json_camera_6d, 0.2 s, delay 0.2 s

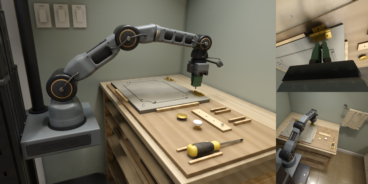R 275 -40 948, -2 94 33, 24 32 -92, 7. Base. Camera 362, 1 -94 -33
{"arm": {"position": [0.275, -0.040, 0.948], "rotation": [0.970, -0.060, 0.234, 0.241, 0.323, -0.915], "gripper": 0.007}, "base": [0.000, 0.000, 0.000]}

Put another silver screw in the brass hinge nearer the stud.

{"arm": {"position": [0.275, -0.037, 0.970], "rotation": [0.965, -0.067, 0.255, 0.263, 0.325, -0.909], "gripper": 0.000}, "base": [0.000, 0.000, 0.000]}
